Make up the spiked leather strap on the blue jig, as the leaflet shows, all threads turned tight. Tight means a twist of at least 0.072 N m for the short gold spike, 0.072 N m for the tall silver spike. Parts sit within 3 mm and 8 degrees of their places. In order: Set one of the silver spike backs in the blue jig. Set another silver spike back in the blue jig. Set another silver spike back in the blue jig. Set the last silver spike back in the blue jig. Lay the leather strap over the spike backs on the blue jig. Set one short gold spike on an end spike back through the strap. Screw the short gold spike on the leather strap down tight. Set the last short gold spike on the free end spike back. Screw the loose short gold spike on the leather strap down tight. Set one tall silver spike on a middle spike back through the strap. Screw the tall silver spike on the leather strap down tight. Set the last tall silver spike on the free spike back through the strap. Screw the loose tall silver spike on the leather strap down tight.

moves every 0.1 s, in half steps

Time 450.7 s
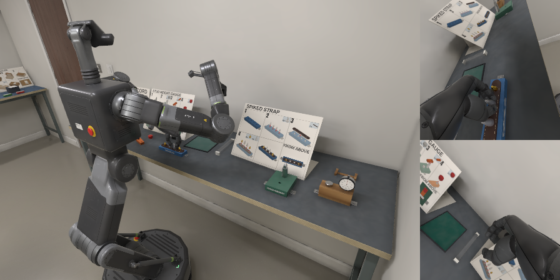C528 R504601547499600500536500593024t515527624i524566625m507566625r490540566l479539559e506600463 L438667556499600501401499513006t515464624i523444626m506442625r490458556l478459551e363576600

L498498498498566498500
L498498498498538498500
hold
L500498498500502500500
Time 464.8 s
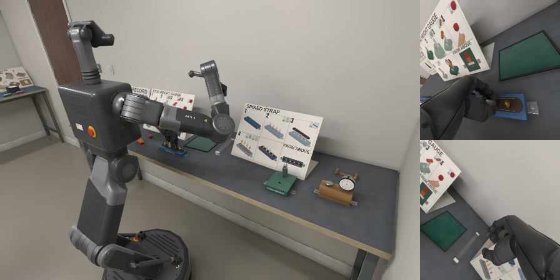C528 R504601547499600500536500593024t515527624i524566625m507566625r490540566l479539559e506600463 L439666556500600500489500401010t515466624i524443626m506440625r490460566l479461559e378610583

Lt501491498i499501499m499505499r500500499l500500499
Lm500505499r500500497l500500497
L496498501500506500500t501491498i500503499
L496498501500520500500m500505498r500500497
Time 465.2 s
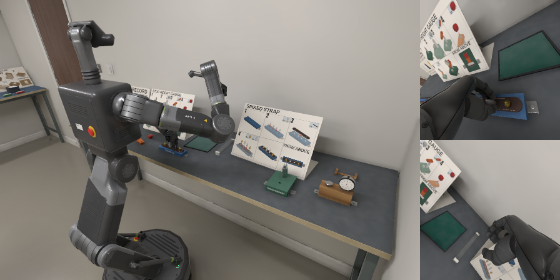C528 R504601547499600500536500593024t515527624i524566625m507566625r490540566l479539559e506600463 L438666556500600500487500401007t516464625i524442625m506441626r490460563l479461557e378609583

L498500500500540500500t500492498r500500497l501499498
L498500500500562500500i499503499l501499498e471462537
L498500500500584500500r500500497l500499498
L498500498500604500500t499491497i499503499l500500498e443436556
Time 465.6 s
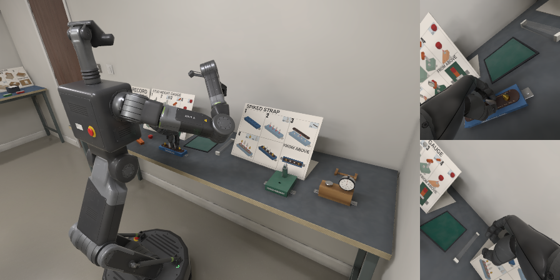C528 R504601547499600500536500593024t515527624i524566625m507566625r490540566l479539559e506600463 L439666556500600501445500416007t516464625i524442625m506442625r490460560l479459554e372603589

L496500499498616500500t499489497i499504499r500499497l500500498
L496500499498620500500t500488496m500505498l500499498e433420551
L496500499498620500500i499504498r500499498
L497500497498620500500r500499498l500499499e475402528
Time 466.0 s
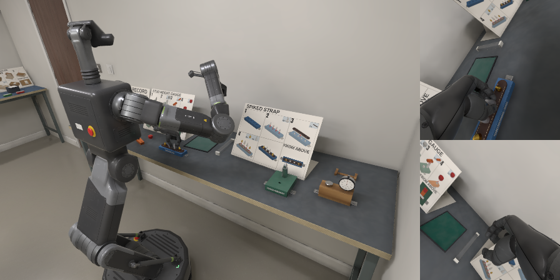C528 R504601547499600500536500593024t515527624i524566625m507566625r490540566l479539559e506600463 L438667556499600501402499481006t516463625i524443625m506442625r490459557l478459552e361588599

L498500498498610498500t499489497
L498498498498592498500e542390495
L500498498498560498500
L500498498500530500500
